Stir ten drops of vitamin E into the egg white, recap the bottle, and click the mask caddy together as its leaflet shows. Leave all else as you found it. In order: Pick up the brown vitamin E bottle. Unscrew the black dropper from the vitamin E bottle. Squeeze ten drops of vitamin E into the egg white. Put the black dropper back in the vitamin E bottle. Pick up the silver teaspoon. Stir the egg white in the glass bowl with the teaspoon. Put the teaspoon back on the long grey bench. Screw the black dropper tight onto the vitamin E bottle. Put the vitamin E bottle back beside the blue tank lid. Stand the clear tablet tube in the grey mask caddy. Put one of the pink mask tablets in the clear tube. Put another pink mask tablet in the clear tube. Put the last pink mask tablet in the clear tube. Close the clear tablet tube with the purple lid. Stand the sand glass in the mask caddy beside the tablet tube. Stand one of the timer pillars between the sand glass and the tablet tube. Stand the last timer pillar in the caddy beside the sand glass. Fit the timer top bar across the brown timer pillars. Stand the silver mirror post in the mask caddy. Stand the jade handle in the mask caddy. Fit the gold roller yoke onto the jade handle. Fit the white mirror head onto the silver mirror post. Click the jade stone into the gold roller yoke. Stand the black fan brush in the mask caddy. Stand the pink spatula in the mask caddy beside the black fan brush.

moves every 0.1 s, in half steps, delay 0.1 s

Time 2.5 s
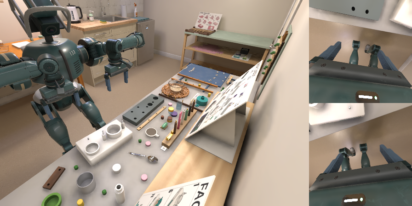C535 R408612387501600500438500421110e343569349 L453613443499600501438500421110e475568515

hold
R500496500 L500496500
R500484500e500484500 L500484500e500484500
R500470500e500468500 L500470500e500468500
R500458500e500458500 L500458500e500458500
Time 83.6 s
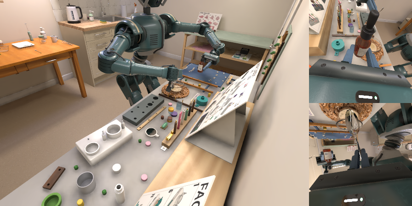C535 R532605477511546588401515504007e452567421 L580607502433547442435500576035e601563606

R533510475449470466500
R535508473447464467500e546474498
R535508473450460470500e549468498
R534508472451458475500
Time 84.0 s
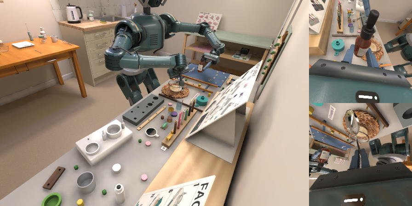C535 R539607471508574567411536471007e461563420 L580607502433547442435500576035e601563606

R533506470451456479500
R535504471451454482500
R535506471452452486500
R533504470453450491500
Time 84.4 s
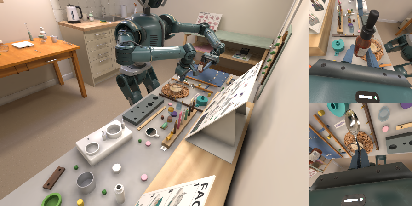C535 R547609465504593537434531431007e473557421 L580607502433547442435500576035e601563606

R529502473458454494500
R526500478464462499500
R518500484476474501500
R510500490486484501500
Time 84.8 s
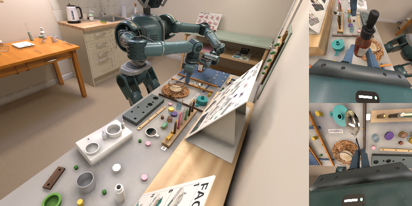C535 R554609459500600506464506407007e485553424 L580607502433547442435500576035e601563606

R504502495493492500500
R502500499
hold
hold
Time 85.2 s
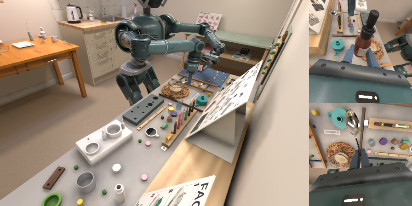C535 R555610457500600499472499404007e488552425 L580607502433547442435500576035e601563606

hold
hold
R498500501
hold
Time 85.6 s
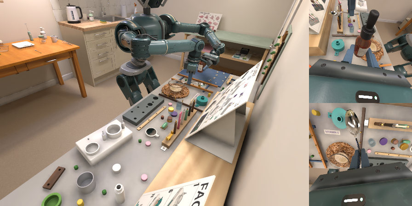C535 R555609458500600499471499404007e488552425 L580607502433547442435500576035e601563606

hold
hold
hold
B500498500
